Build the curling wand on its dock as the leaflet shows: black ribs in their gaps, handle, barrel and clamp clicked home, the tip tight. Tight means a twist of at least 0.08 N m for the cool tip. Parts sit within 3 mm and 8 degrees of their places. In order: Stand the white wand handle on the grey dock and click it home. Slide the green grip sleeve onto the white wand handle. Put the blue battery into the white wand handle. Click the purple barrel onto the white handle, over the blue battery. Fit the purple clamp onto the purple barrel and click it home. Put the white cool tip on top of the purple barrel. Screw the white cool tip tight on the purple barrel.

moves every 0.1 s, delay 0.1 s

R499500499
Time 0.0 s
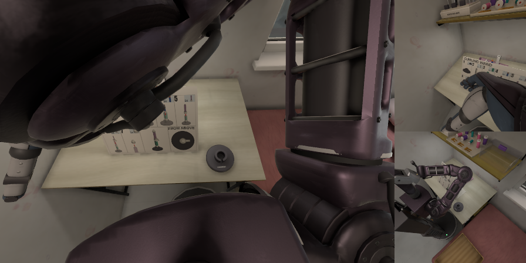C560 R453539265439566455469533589081t513490603i518589604m503590605r489590602l476588586e536504309

R499500499499500500500
R500501500494502499500
R502502501484505499500e509508506
R504503502473508498500e517513509
R506501503461511498500e524519512
R506497506450516499500e529526514
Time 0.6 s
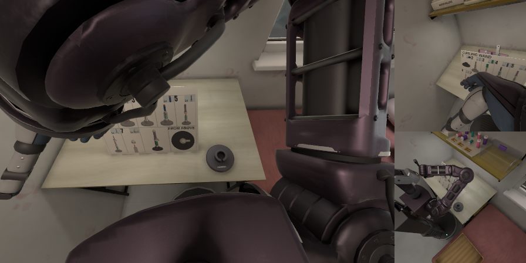C560 R454540265437554444476555580081t513490603i518589604m503590605r489590602l476588586e541509312

R505490512439521499500e535532514
R503483522430526500500e540537512
R502476537422530501500e544542509
R502474557415535503500e546545504
R506479582410540504500e550547498
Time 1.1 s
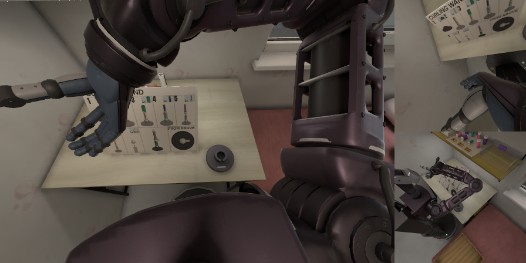C560 R455532273415493447492600501081t513490603i518589604m503590605r489590602l476588586e556522317

R515493605407543506500e550547491
R530514622407546507500
R547540629409549508500
R565565623414552509500
R581587607420553509500
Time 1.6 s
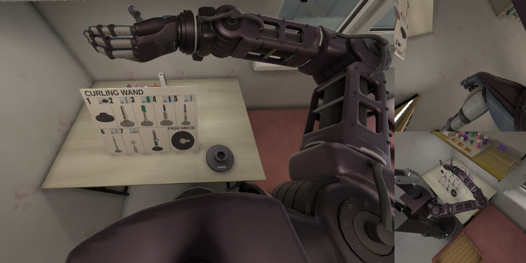C560 R466532329419483556443508419081t513490603i518589604m503590605r489590602l476588586e580545312

R592600583427552509500e538524467
R597605556435550508500e533520467
R593598530445546506500e526515470
R582584510455540504500
R566566497465532502500
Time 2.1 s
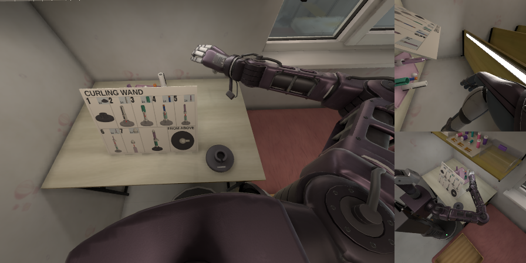C560 R517587367484572568419452533081t513490603i518589604m503590605r489590602l476588586e599557294

R547546492476523501500
R528527493486514500500
R511511496494506500500
hold
hold
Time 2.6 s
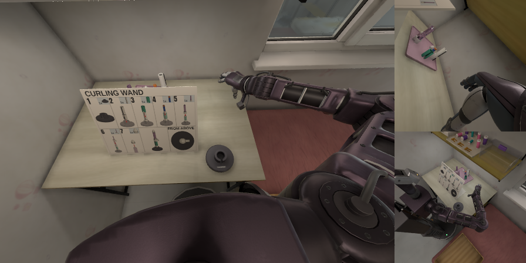C560 R535604364499589545434466567081t513490603i518589604m503590605r489590602l476588586e602558289

hold
hold
hold
R498498499
hold
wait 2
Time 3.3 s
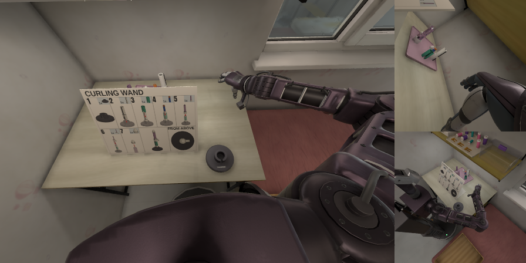C560 R534604364499589545434466567081t513490603i518589604m503590605r489590602l476588586e602558290

hold
B506503499
B518507496
B531513493
R496502504 B543517490
B551521489
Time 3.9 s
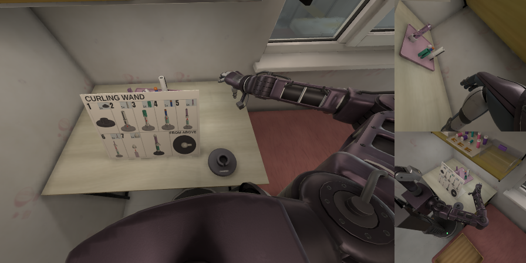C560 R534604365499589545434465567081t513490603i518589604m503590605r489590602l476588586e603558289

B558523487
B561525487
B561524487
B558523487
B553521488
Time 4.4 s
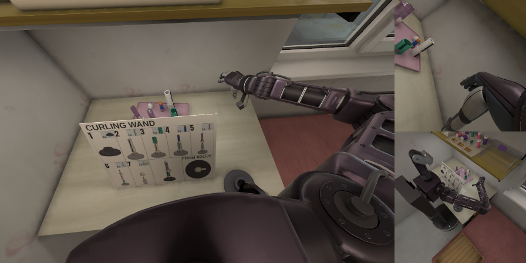C560 R534604364499589545434466567081t513490603i518589604m503590605r489590602l476588586e603558289

B544518490
B532513493
B520508496
hold
hold
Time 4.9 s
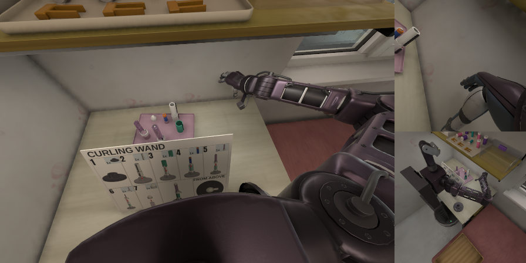C560 R535604364499589545434466567081t513490603i518589604m503590605r489590602l476588586e603557288

hold
hold
hold
hold
hold
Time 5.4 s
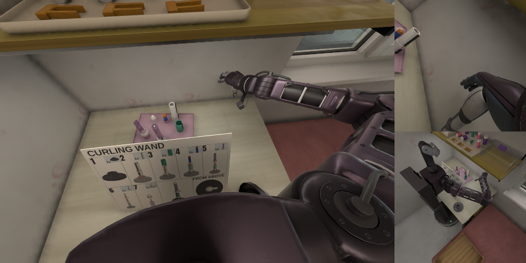C560 R534604364499589545434466567081t513490603i518589604m503590605r489590602l476588586e602558289

hold
R494500498499499501500t500508501i500492501m500492500r500492500l500494503
R487500498497498501500t500512501i500488501m500488500r500488500l500491504
R474501496494496503500t500513501i500487501m500488500r500488500l500492504
R463502495491495504500t500512500i500489500m500488500r500488500l500495503
R452504493488494504500t500506500i500498500m500498500r500494500l501495502
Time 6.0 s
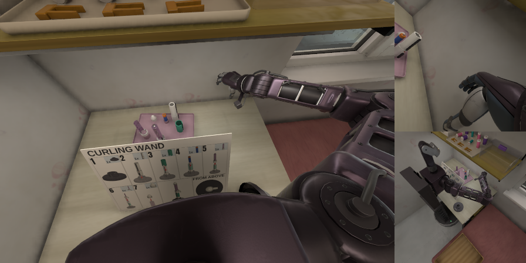C560 R528604363495592540433467566063t513502605i518576606m503578605r490578602l476580590e599558294

R445504493487493503500t501523498i500489499m500493499r500495500l501493502
R442504492487494501500t500506500i500498500m500498500
R441505491488495500500t501523496i500487499m500492499r500498500e460498534
R442505491489496498500t500491500i500502500m500499500l499502499
R442506491489497496500l499502499
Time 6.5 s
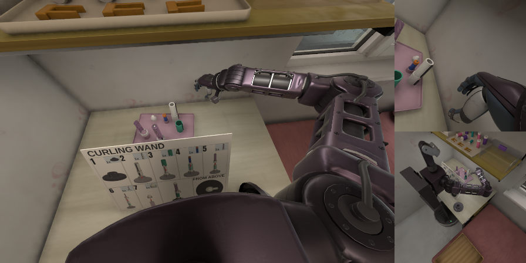C560 R501607359489598519427480566034t513521603i518565605m503570605r490572602l478570593e581558311

R442506490490498494500i500506500l499503499
R444506490491498494500l499502499
R452505491493499495500l499504499
R462504493494499496500e460497512
R477502496497500497500
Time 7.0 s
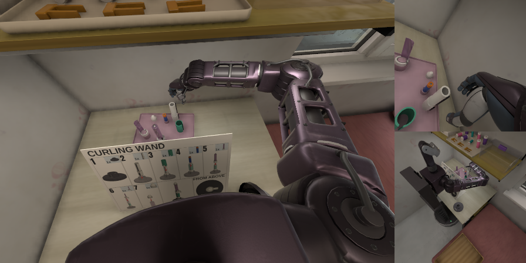C560 R477610355497600504424495565049t513508604i518570605m503571605r490571602l478570593e561558320

R488501498498500498500
R495500498
hold
R499500499
hold
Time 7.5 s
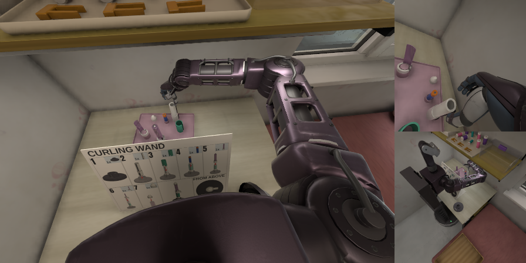C560 R471611354500600500424500565050t513508604i518570605m503571605r490571602l477572593e553558322

hold
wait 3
R500500498
hold
hold
hold
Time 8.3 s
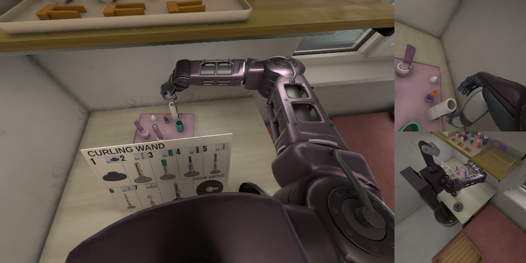C560 R471611354500600500424500565050t513508604i518570605m503571605r490571602l477572593e553558322

hold
R499503499t500505500i500495500m500495500r500495500l500499499
R499507498l500499499
R499516498r500495500l500499499
R499523499t500507500i500497500m500499500l499498499
R499532499t501519497i500491499m500496500l499499498
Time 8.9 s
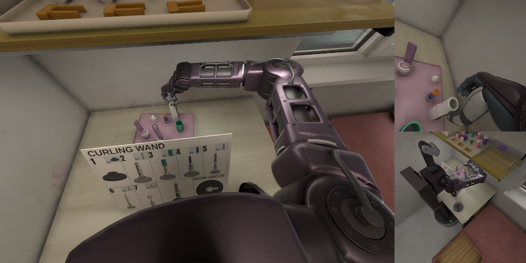C560 R471614354500600500424500565041t513512604i518566605m503566605r490567602l478568593e553560322

R499535499t500506500i500496500m500498500l499500498
R499533499t499496500i500502500m500499500l500498499
R500526499t499489501l499501499
R500517499
R500510499
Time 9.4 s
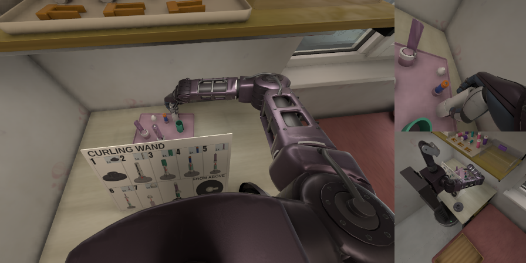C560 R471631354500600500424500565037t512515604i518564605m503564605r490566602l477566592e551570320

Rt500499500l500501500
hold
hold
R499500499
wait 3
Rt500505500i500495500m500496500r500495500l500496500
hold
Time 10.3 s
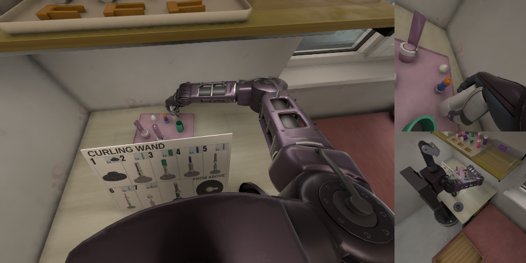C560 R471632354500600500424500565039t512513604i518565605m503565605r490566602l477567592e551571320

Rm500496500r500495500
Rt500504500i500496500m500496500r500495500l500496500
Ri500496500m500496500r500495500l500496500
Rt500503500i500496500m500496500r500495500l500496500
Rt500503500i500496500m500496500r500495500l500495500
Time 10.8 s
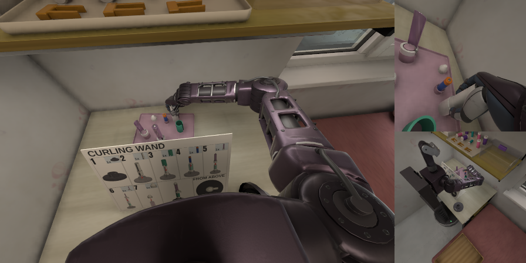C560 R471632354500600500424500565025t513519604i518557605m503557605r490557602l477560592e551571320

Rt500504500i500496500m500496500r500495500l500495500
Rt500499500i500501500m500498500r500495500l500495500
Rt500506499i500498500r500498500
Rt501513497i500495498m500498499
Rt502519494i500491497m500497498
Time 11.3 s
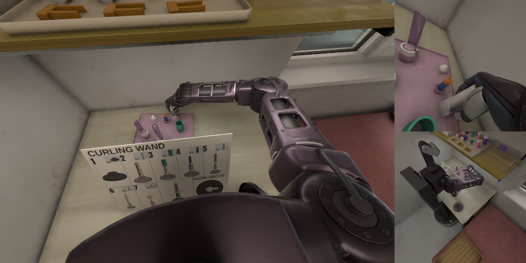C560 R471632354500600500424500565024t513520604i518556605m503556605r490551602l476554592e551571320

R499496498t501517495m500496498e501495501
R499491498t501517495i499490497m500494498r500499500l500498500e501492502
R500484498501498500500t501515496i499489497m500493498
R501479498503494501500
R503477497505488502500
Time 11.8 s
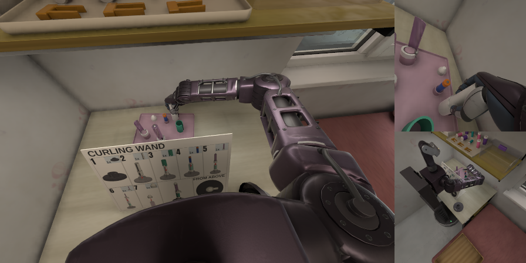C560 R471627353500600501422499562021t513523604i518556605m503556605r490551602l476552592e553567320

R505481496506483502500
R508485495505477502500
R509487496503472501500
R509487501499472499500
R507485506493473495500
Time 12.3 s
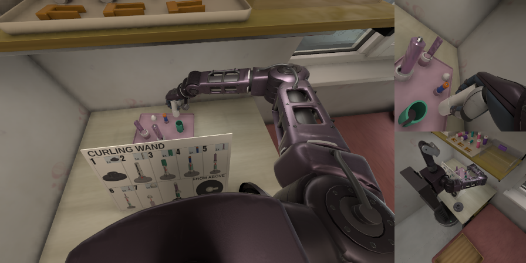C560 R474620352496600507406493532021t513522604i518556605m503556605r490551602l476552592e558561320

R504484509489476493500
R501484508488480492500
R499489505490487494500
R499493502494493496500
R499497500498497498500
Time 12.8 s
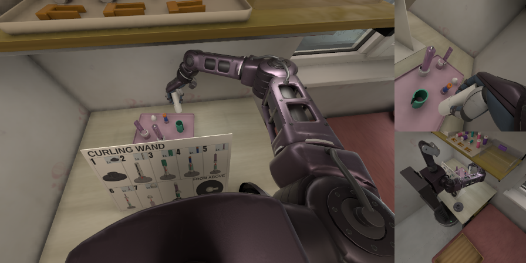C560 R477614356506599491400506501021t513522604i518556605m503556605r490551602l476552592e550559322

R500498499
R500499499500500499500
hold
hold
hold
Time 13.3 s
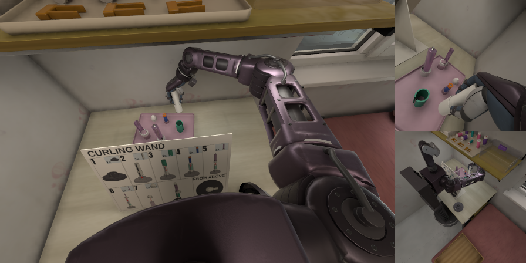C560 R477614356508599490400508499021t513522604i518556605m503556605r490551602l476552592e548558323

B499500498
B497500493
Rt500516495m501494498 B494501485
B492502477
B489503468
B486503460
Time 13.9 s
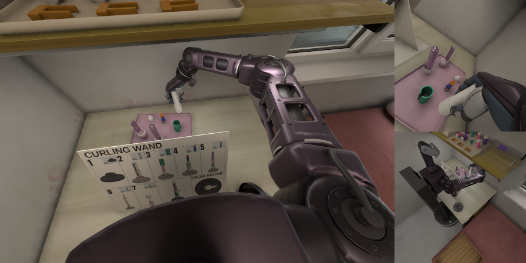C560 R477614356508599490400508499021t512522604i518556605m503556605r490551602l476552592e549558321

B483504453
B480505446
B478506439
B476506433
B474507429
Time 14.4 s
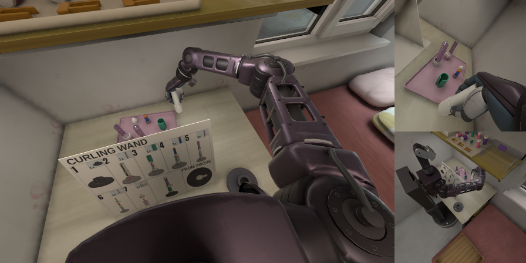C560 R477614356508599490400508499021t512522604i518556605m503556605r490551602l476552592e548558322

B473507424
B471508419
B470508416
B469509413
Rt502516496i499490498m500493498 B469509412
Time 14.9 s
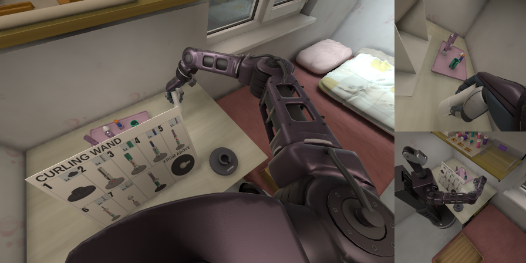C560 R477614356508599490400508499021t512522604i518556605m503556605r490551602l476552592e548558322

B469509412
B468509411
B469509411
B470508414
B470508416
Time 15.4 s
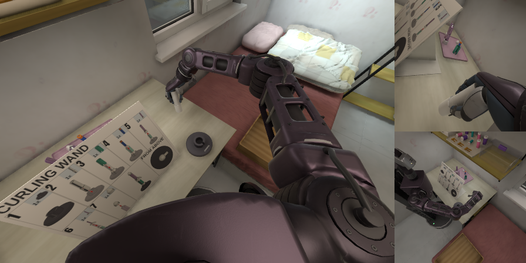C560 R477614356508599490400507499017t513524604i517552605m503556605r490551603l476552592e551559320

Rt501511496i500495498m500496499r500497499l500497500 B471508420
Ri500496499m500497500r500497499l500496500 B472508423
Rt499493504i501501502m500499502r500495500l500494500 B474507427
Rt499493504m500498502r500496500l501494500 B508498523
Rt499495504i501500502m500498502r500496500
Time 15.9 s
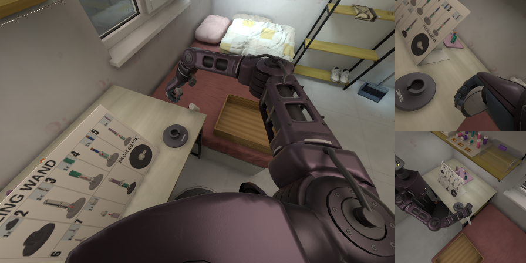C560 R477614356508599490400508500000t514537601i517547604m503548604r490548602l476548592e548559323

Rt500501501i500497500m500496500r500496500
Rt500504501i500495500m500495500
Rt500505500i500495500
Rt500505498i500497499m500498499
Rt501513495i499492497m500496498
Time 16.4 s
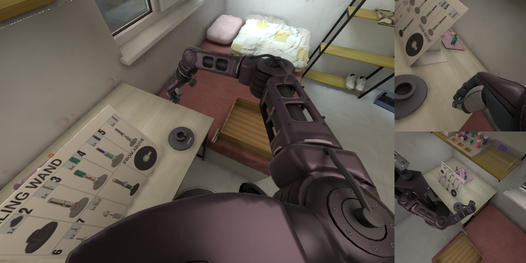C560 R477614355508599490400508499000t513534605i518544606m503543606r490543602l477544592e548558322

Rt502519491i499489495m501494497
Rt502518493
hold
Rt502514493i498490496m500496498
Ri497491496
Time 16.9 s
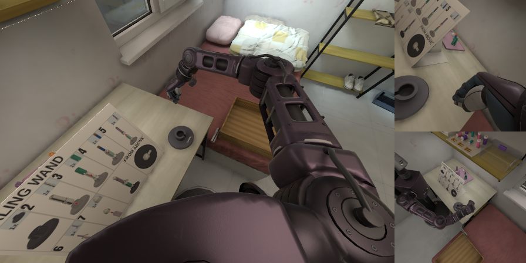C560 R477614356508599490400508499000t513540603i520543605m504541605r490542602l477544592e548558323

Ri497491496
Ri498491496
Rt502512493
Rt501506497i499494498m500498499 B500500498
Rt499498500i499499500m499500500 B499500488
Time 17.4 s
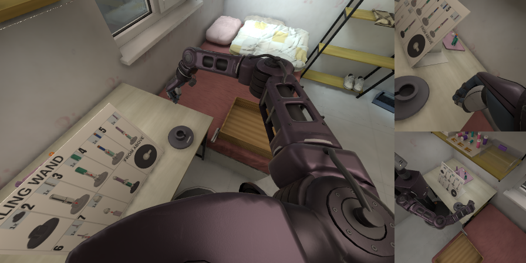C560 R477614356508599490400508499000t512540602i520542605m503541605r490542602l477544592e548558323

B496500473
B493500456
B491500442
Rm501500500 B490499432
B489499426
